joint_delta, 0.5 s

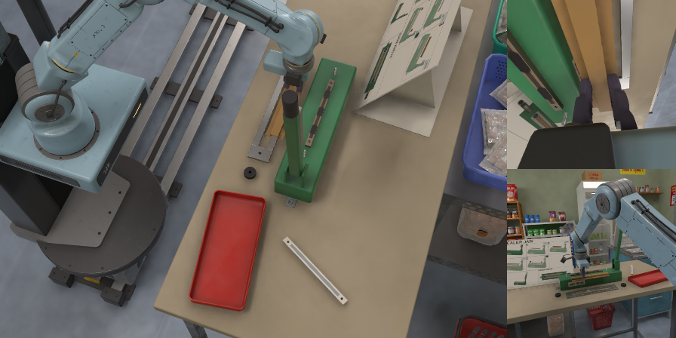R joints -39 41 -25 84 0 69 80, 591 229 87, 1 0 -100, -100 1 -1, 19. Torso joints 456. Base. Camera 823 -599 1329, -18 42 -89, 94 34 -3

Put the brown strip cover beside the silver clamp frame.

R441456508708580309556495 B500500500
